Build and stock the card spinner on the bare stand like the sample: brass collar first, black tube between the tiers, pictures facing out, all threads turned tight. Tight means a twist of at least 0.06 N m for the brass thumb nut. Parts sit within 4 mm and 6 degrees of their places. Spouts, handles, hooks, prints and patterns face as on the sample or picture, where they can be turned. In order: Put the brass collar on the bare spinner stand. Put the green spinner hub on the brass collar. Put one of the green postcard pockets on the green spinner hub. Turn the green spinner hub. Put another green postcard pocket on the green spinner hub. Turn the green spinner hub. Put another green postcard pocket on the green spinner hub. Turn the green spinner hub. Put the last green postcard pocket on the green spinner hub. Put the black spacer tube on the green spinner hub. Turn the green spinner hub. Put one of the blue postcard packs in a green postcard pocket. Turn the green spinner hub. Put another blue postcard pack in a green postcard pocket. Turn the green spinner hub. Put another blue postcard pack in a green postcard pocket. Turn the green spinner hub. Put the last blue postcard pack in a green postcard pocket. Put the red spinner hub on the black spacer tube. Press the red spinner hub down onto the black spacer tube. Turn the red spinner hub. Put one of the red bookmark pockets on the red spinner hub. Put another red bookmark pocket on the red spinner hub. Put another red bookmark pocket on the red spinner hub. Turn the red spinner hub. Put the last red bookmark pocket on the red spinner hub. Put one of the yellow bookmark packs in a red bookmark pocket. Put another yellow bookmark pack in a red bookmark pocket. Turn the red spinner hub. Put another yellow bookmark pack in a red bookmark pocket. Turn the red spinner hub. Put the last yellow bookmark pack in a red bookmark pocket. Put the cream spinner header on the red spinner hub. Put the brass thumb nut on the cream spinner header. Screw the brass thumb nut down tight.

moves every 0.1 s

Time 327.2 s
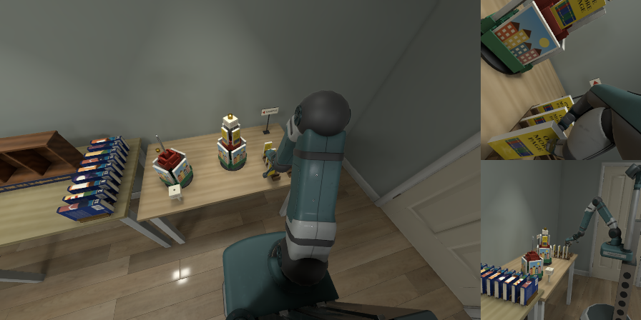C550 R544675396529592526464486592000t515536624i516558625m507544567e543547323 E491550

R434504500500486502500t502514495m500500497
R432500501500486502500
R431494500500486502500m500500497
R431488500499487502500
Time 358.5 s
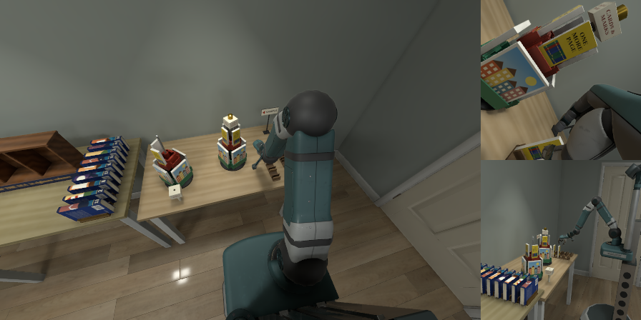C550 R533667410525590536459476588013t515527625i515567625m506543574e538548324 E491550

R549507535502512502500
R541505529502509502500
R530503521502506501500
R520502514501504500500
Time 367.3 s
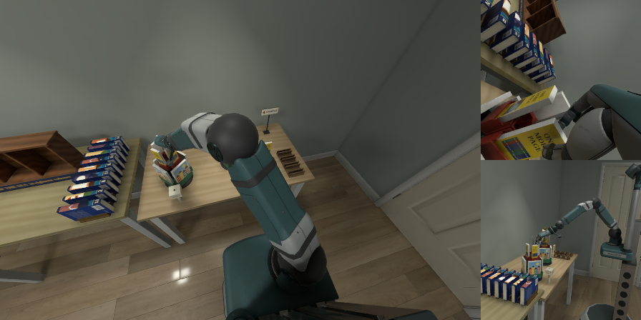C550 R414642390493590543410476536018t516524624i515570625m507544565e499552310 E491550

R501482498i500512500m500499507
R505482484503497499500t500495500m500500506
R508491468506492497500m500500506
R502512456510487495500
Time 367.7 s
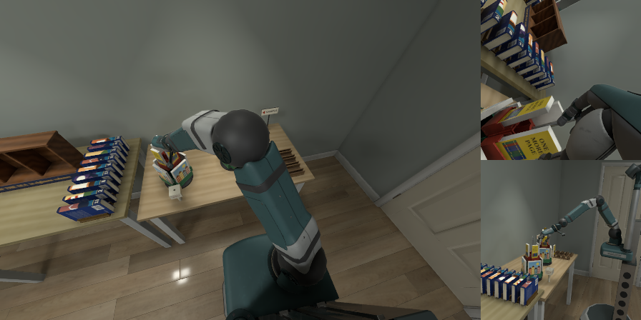C550 R416637382492588548407476527030t515516624i516578626m507544573e502547305 E491550

R492532455513484494500
R476544471513484495500m500500501
R465545492512487496500
R465539507508492497500
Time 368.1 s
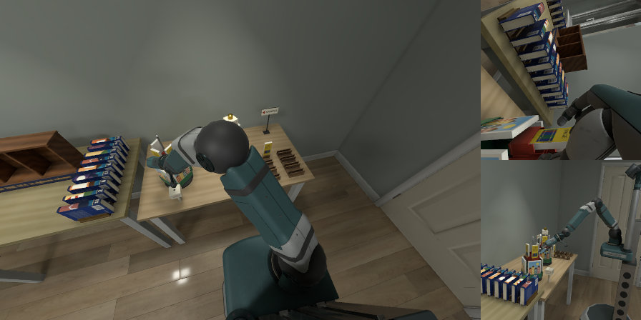C550 R405654373486578561402480504030t516516624i516578626m507544574e494552305 E491550

R472531514505496498500
R483524515
R490520515
R491513510500500498500
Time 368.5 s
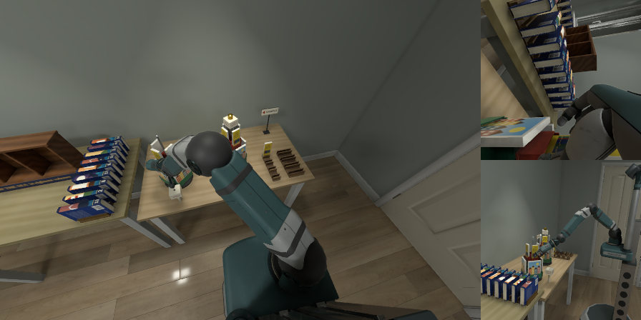C550 R399664379487577563402482501030t516516624i516578626m507544574e486563311 E491550

R489505504499498496500
R488501500499497495500
R488501499499497494500
R487501500499497494500
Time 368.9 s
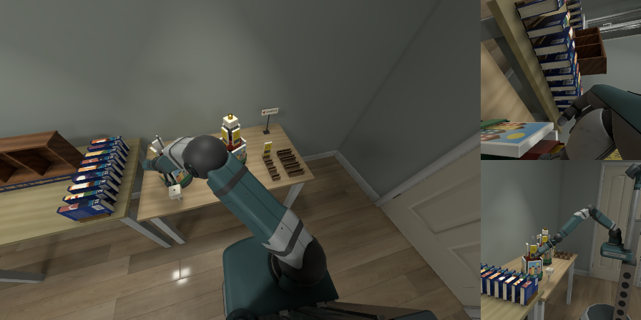C550 R394665379491579561401490498030t516515624i516578626m507544574e483567312 E491550

R488501500499497494500
R489501501499497494500
R489501502499497494500
R490501503499497494500
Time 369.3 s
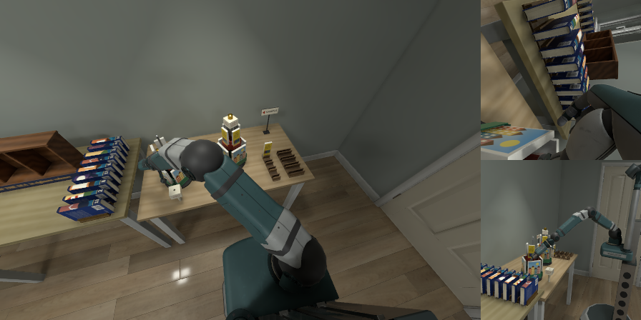C550 R389665380495580560400499493030t516515624i516578626m507544574e481571312 E491550

R490501503499497494500
R491501503499497495500
R491501504499497495500
R491501505499498495500t499500500
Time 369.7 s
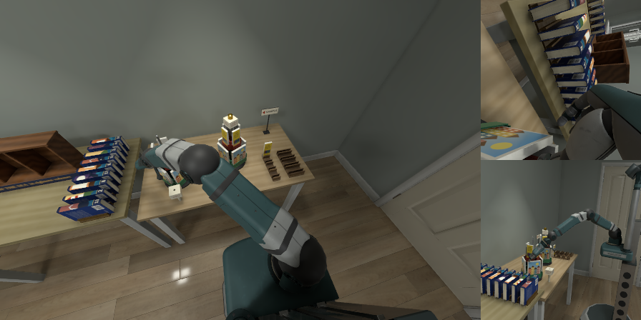C550 R385666382500581559401507490030t516515624i516578626m507544574e478575314 E491550

R492501505499498495500
R493501505499498495500
R494501505499498495500
R494501506499498496500
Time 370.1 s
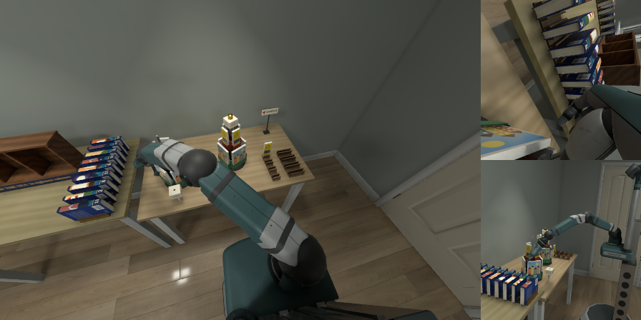C550 R383666384504582557402514486031t515515624i516578626m507544574e476581315 E491550

R495501506500498496500
R496500506500498496500
R497501505499499496500
R497501505499499497500
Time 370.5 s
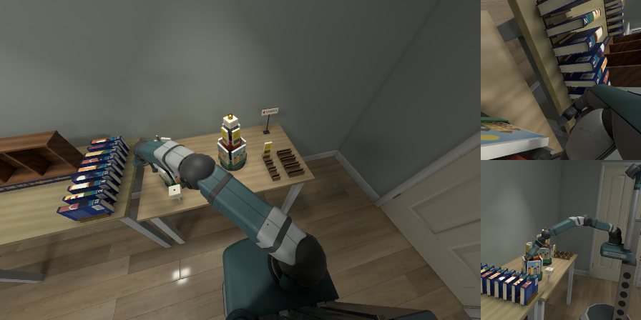C550 R381667386507582557403520484030t515515624i516578626m507544574e474588317 E491550

R497501505499499497500
R497501505499499497500
R498500505499499497500
R499500505500499497500
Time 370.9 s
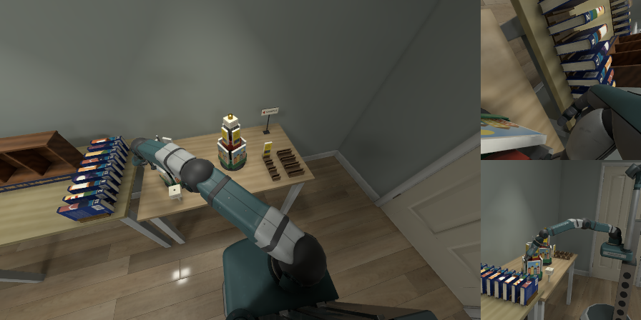C550 R380667388510582556405524482030t515515624i516578626m507544574e473594318 E491550

R499499503500499498500
R498492495500498499500
R498486488
R498483486500498500500
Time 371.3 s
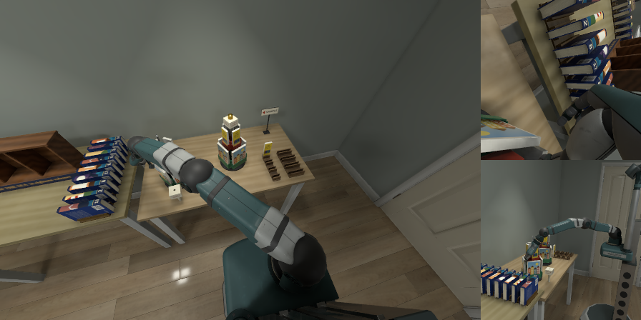C550 R379663386510582556405525480030t515515624i516578626m507544574e472594317 E491550

R498485489
R498491494
hold
hold
R501500500
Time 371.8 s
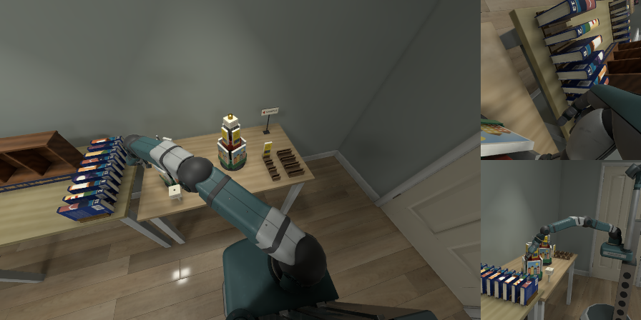C550 R379660383510582556406525479030t515515624i516578626m507544574e472590316 E491550

hold
hold
R496489501500500501500t500506500i499494500
R492475502500501502500t500502500i499498500
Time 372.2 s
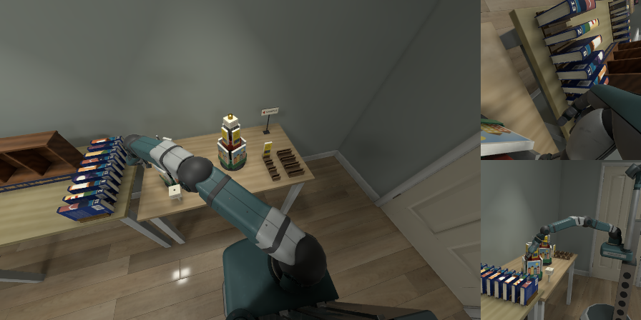C550 R378659383509582556405525479028t515517624i515576626m507544574e473590316 E491550

R491458505500503503500t500507499i500493499m500500499
R494446509499504503500t500504500i500494500m499500500
R503440514499506504500t500504500
R512440519499508505500t500503500i500496500m500500501
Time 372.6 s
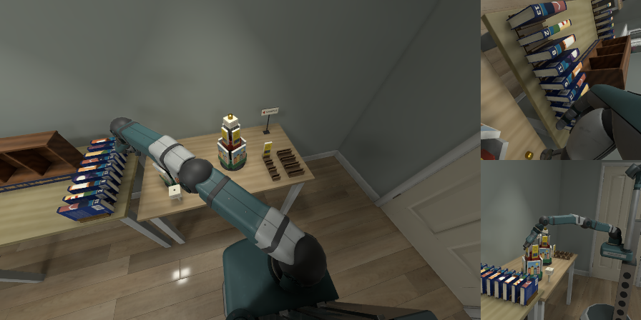C550 R376638387509583555403520484019t515522624i515570626m506543574e473592317 E491550

R522443526499510505500t500504500
R529451532498511505500t500501500i500499500
R535460538499513505500t501505499i501493499m500500499
R540468542499513505500t500502500i500499500m500501500
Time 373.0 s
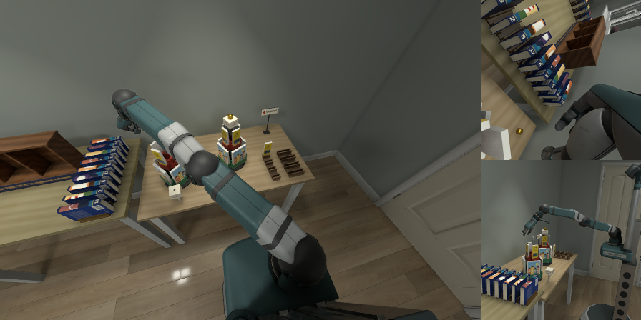C550 R387617399511585551401512500014t515526624i515566625m506543574e477589322 E491550

R544474545499513505500t500505499i500495499m500500499
R545481546499513505500t499500500i499502500m500500501
R547487547500513505500
R549492546500513504500t500498501
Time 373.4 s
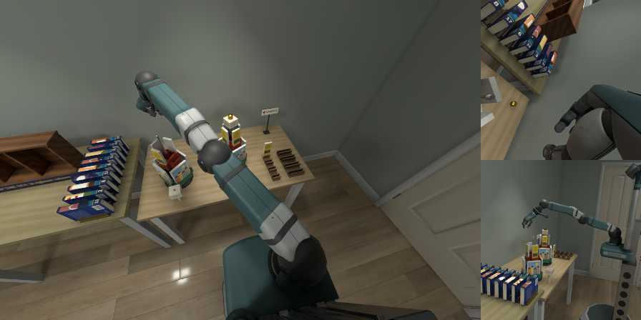C550 R405609418514587548402505519012t515528624i515565625m506544574e486585329 E491550

R551496544500513504500
R552500544500513504500
R553503541500513504500
R555506539500513504500
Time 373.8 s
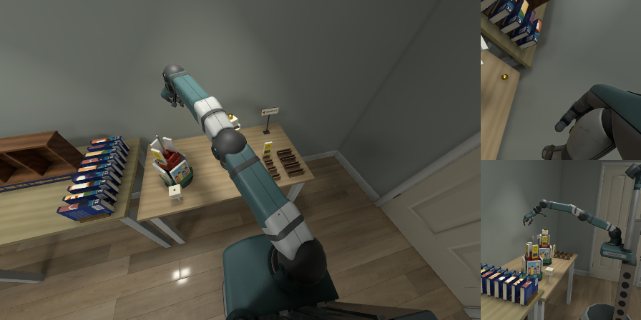C550 R426609436518588544407500537013t515527624i515566625m506544575e496580334 E491550

R556509536501513504500
R557513533501512504500
R559514530501512504500
R560516527501512504500
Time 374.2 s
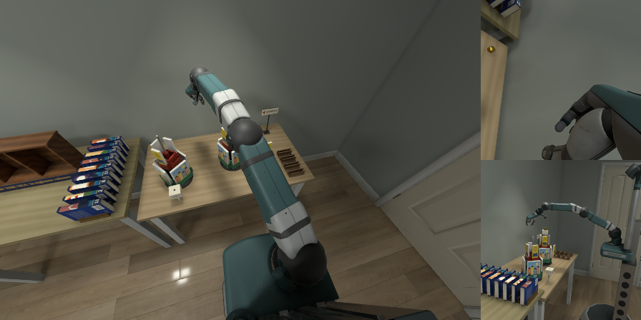C550 R450613450520589542416494554013t515527624i515566625m506544575e506573337 E491550

R561519523501512504500
R561521519501512503500
R561523515501512503500
R561525511501511503500
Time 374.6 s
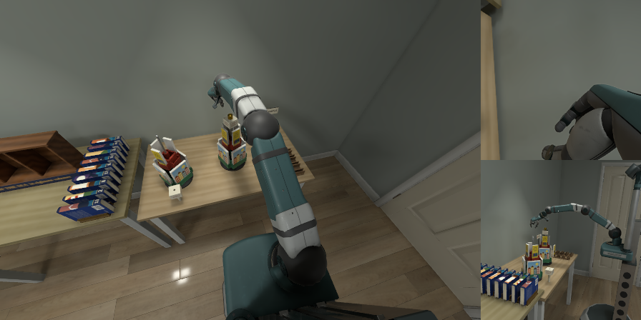C550 R474622458522589539427489567013t515527624i515566625m506544575e516568338 E491550

R562527507501511503500
R561528503501511503500
R560529499501511504500
R559531495501511504500
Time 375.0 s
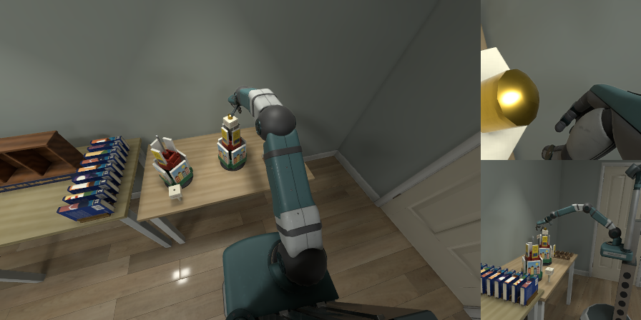C550 R499634460524590537440484578013t515527624i515566625m506544575e526564338 E491550

R558532491502511503500
R556533487502511503500
R554535483502511504500
R553536480502511504500
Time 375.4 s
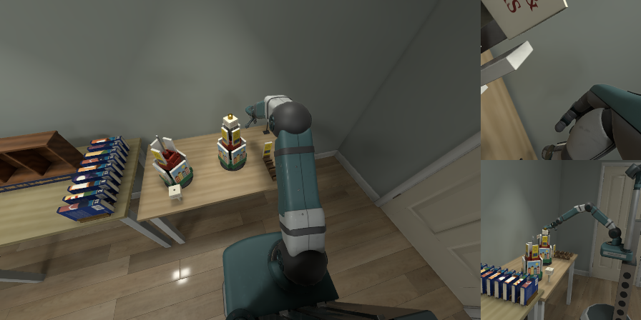C550 R523648455525590535454479586013t515527624i515566625m506544575e534561337 E491550

R550537476502510503500
R547537473502510503500
R539533473502509503500
R531529476501507503500
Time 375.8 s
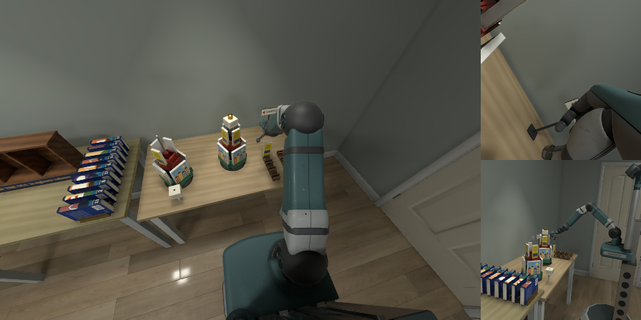C550 R541663444525590535468474591013t515527624i515566625m506544575e541561337 E491550

R522521482501505502500
R514514488501503501500
R507507494
R503502498500501500500
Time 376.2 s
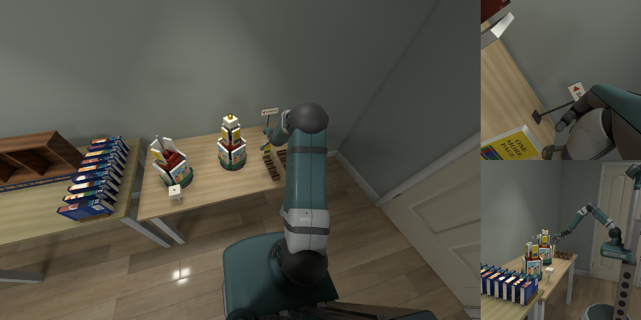C550 R548670439525590535473472592013t515527624i515566625m506544575e544562338 E491550

hold
R501500500
hold
hold
R497508503499499500500
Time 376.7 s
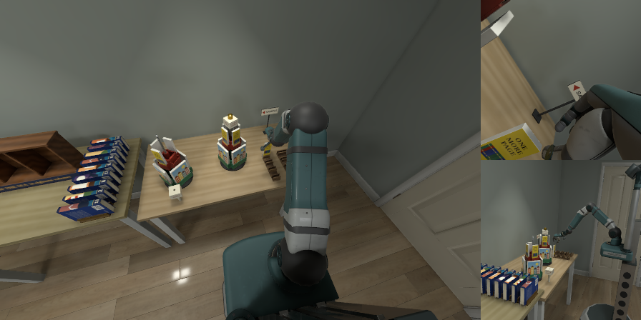C550 R548670439525591535473472592013t515527624i515566625m506544575e544562338 E491550

R494516505
R494521505
R496522503
R498519502
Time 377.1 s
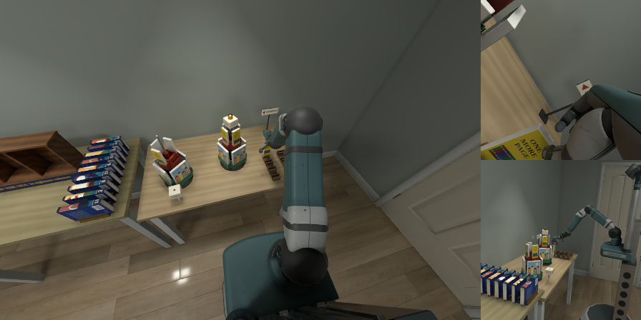C550 R546678440524591534472473592013t515527624i515566625m506544575e543567342 E491550

R499515501500500500500
R499508500
hold
R500500500
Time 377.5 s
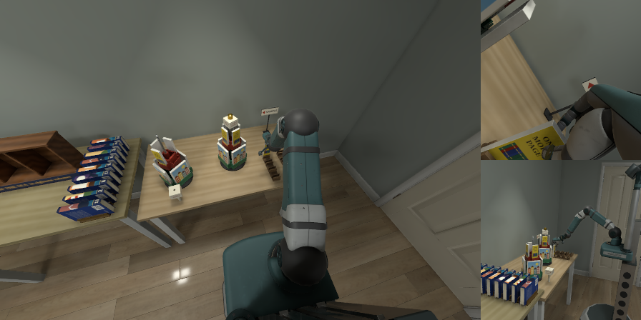C550 R546682441524591534472473592013t515527624i515566625m506544575e543570344 E491550

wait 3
Rt500506500i500496500
hold
Rt500506500i501496500
Rt500505500i501496500
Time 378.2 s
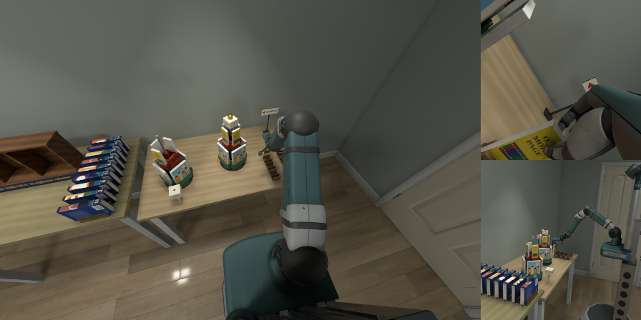C550 R546682441524591534472473592006t515532625i515563625m506544575e543570344 E491550

Rt500505500i500496500
Rt500505500i500496500
Rt500502499i500498499
Rt500508497i501493497m500500498
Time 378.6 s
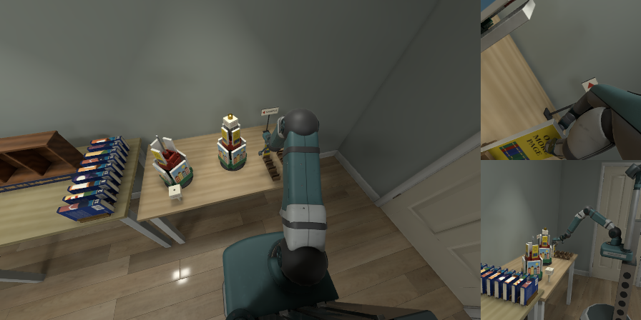C550 R546682441524591534472473592002t515535625i516560625m506544575e543570344 E491550

Rt501513495i502487495m500500497
Rt501515494i502486495m500500497
R500493500m500500497
R500482500m500500497
R496469506500499500500m500500497
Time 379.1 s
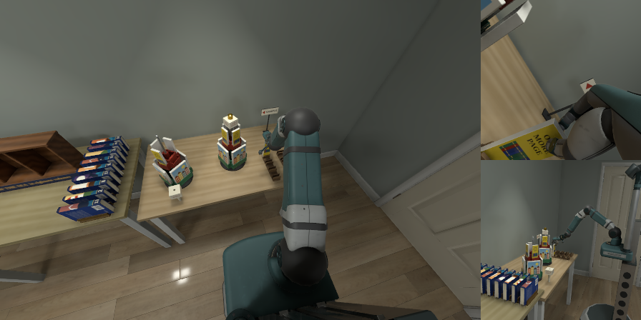C550 R546679441524591534472473592000t515537624i516559625m506544570e543568342 E491550

R490459516500498500500m500500497
R482455527500497500500
R473456533500495500500m500500497
R467457534501494500500
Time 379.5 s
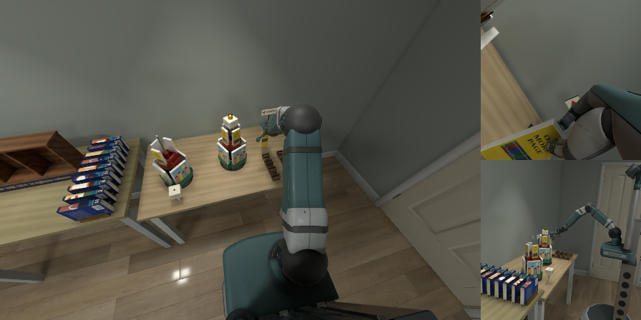C550 R539661450523591535468473591000t515537624i516559625m507544567e540564339 E491550

R462456531501494500500m500500497
R458457525501493500500
R454457519501493499500m500501498
R451459512501492499500
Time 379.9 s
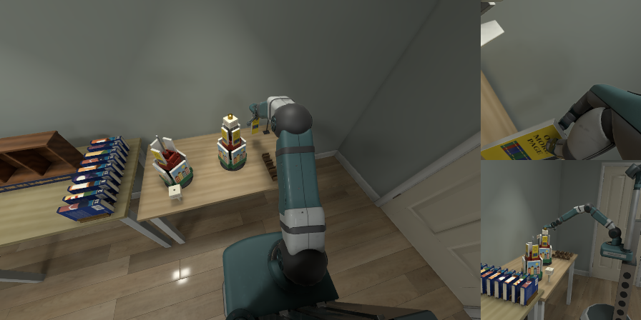C550 R522644461520590538460473587000t515537624i516559625m507544564e534564339 E491550

R447461506501492500500
R444465498501492500500
R442470492501491500500
R441475486501491500500
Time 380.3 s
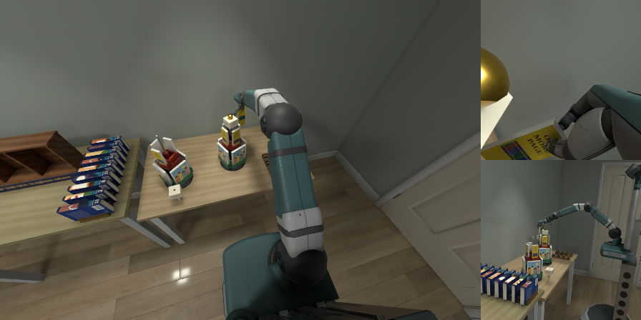C550 R499629461516590541449472581000t515537624i516559625m507545563e527561336 E491550

R441479481501490500500
R441485475501490500500
R442490471501490500500
R443495467501490500500
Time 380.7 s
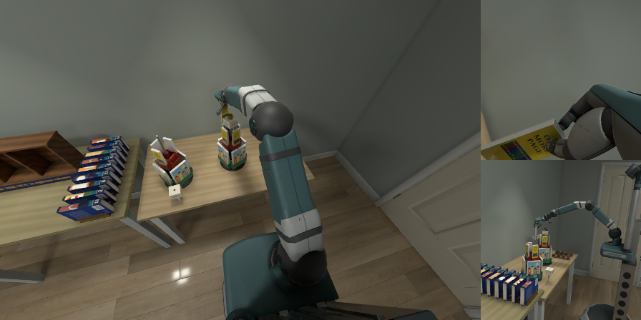C550 R475622452510589544438471573000t515537624i516559625m507545563e519557330 E491550

R444497464501490500500
R447501460500490499500
R449503457500490499500
R451505454500490500500
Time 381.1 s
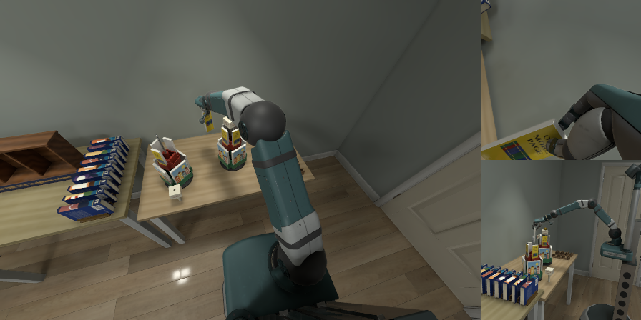C550 R453622436505589546428471563000t515537624i516559625m507545563e513553322 E491550

R453506452501490500500
R455507451501490500500
R458508449500490500500
R460508448500490500500
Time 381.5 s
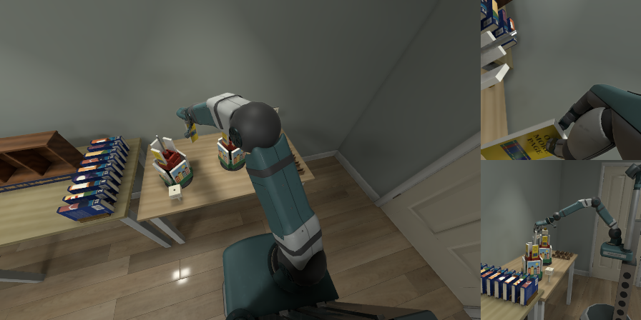C550 R435625415498588547419470551000t515537624i516559625m507545563e509549314 E491550

R462508446500489500500
R466507448500490500500
R472506454500491500500
R479504464500493500500
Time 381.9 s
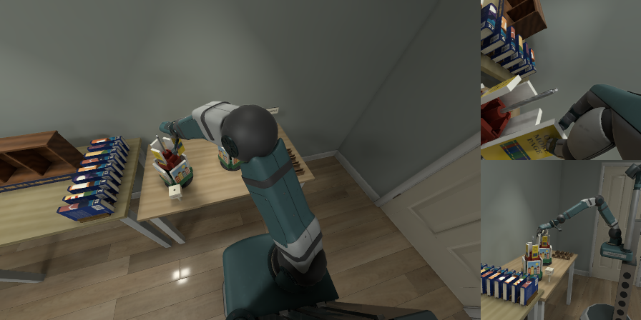C550 R421628395491588547413470539000t515537624i516559625m507545563e506546307 E491550

R485503475500495500500
R491501485
R496500493
hold
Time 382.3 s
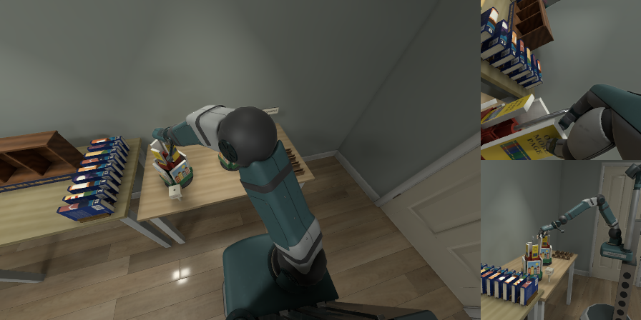C550 R417629387489588547411470535000t515537624i516559625m507545563e505545304 E491550

hold
R500500500500500500500t502514495m500500499
R497501501
R491503504499499499500
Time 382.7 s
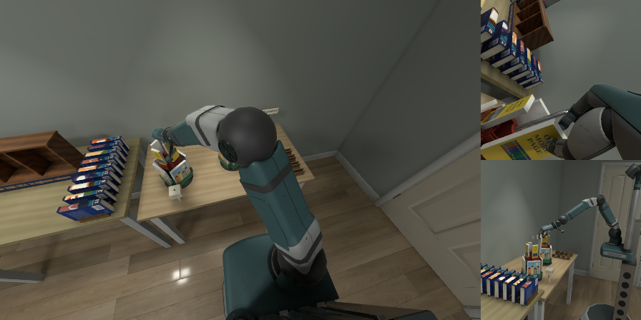C550 R416629388489588547411470535000t515537624i516559625m507545563e505545305 E491550

R488505506499499498500
R491507505
R495506501
R498503498
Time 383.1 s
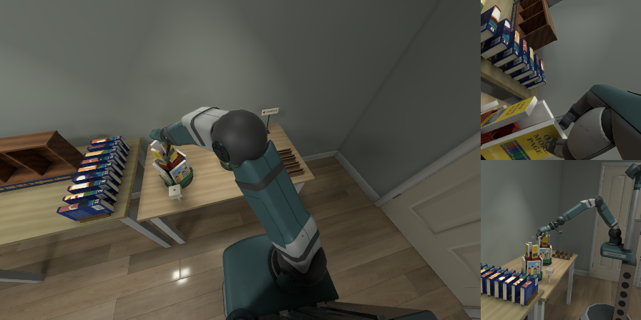C550 R413632389490588546410472534000t515537624i516559625m507545563e502548307 E491550

R499503498
R500505499500500500500
R500505500
hold
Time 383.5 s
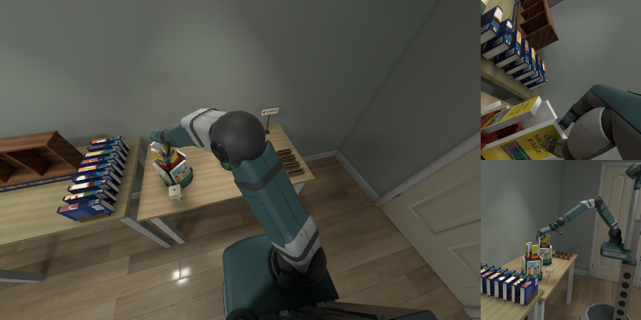C550 R412634389490588546410472534000t515537624i516559625m507545563e501549307 E491550

hold
hold
hold
R501506501498501501500
R501512502497502501500
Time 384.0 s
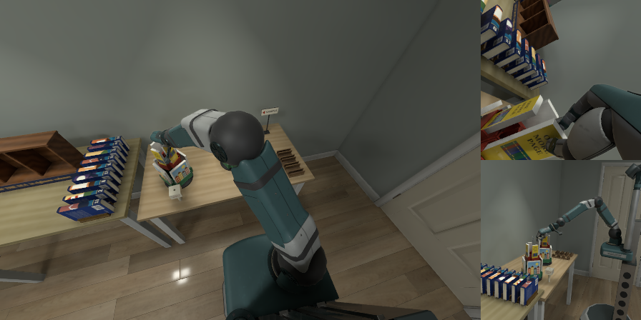C550 R412635389490589544411472535000t515537624i516559625m507545563e501549308 E491550

R502516503497503501500
R502516503497503502500
R502514502
R502512501498501501500
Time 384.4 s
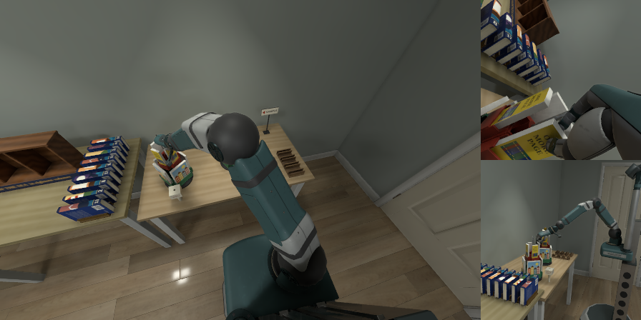C550 R413642390490590542412472539000t515537624i516559625m507545563e499551310 E491550

R501507501499501500500
hold
hold
hold
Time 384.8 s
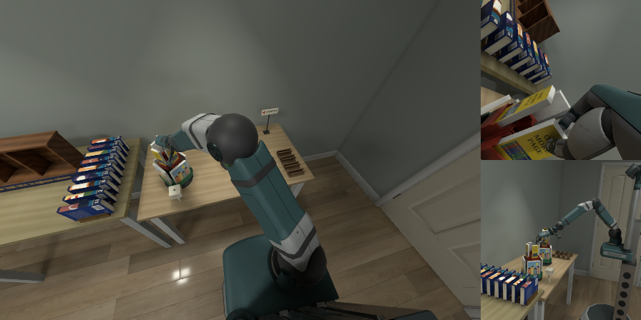C550 R413643390490591541413472540000t515537624i516559625m507545563e499552311 E491550

hold
hold
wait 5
Rt502510497i502490497
R501500499t501503499i501496499
